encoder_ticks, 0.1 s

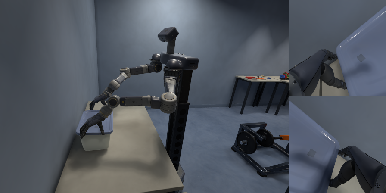R joints -8 78 -91 57 40 -76 76, 601 77 155, 3 -10 -99, 100 -8 4, 96, tips 14 -9 122, 21 102 126, 4 107 125, -13 107 121, -28 105 102. L joints 63 74 -89 73 59 -49 17, 610 404 155, 4 7 -100, -100 -3 -4, 96, tips 14 8 123, 20 -99 126, 4 -106 125, -13 -107 122, -28 -104 102. Torso joints 687. Base. Camera 500 1201 685, -21 -91 -35, -98 20 6
1961,2933,1015,2700,2505,1183,2915,96,14,-9,122,21,102,126,4,107,125,-13,107,121,-28,105,102,2762,2885,1038,2879,2722,1492,2246,96,14,8,123,20,-99,126,4,-106,125,-13,-107,122,-28,-104,102,687,0,0,2048

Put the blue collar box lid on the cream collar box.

1955,2932,1016,2696,2508,1184,2916,95,20,-8,123,24,106,124,4,106,126,-13,106,121,-28,104,102,2758,2884,1035,2881,2727,1488,2242,93,19,8,123,24,-97,126,4,-106,125,-13,-107,122,-28,-104,102,686,0,0,2048
